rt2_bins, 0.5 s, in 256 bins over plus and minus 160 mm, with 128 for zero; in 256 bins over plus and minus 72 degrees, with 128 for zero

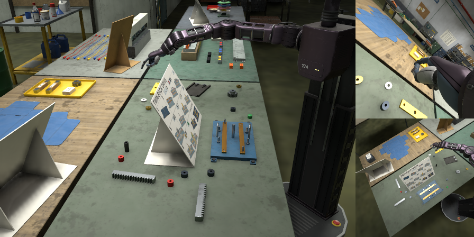R 584 -601 178, 15 -14 -98, 73 -66 21, 0, tips 28 66 79, 24 93 102, 5 33 54, -8 32 49, -18 32 46. Base. Camera 1381 830 739, -49 -74 -46, -83 56 -2

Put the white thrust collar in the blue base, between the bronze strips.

0 128 129 94 128 128 128 253 128 128 128 128 128 128 128 128 128 128 128 128 128 128 128 128 128 128
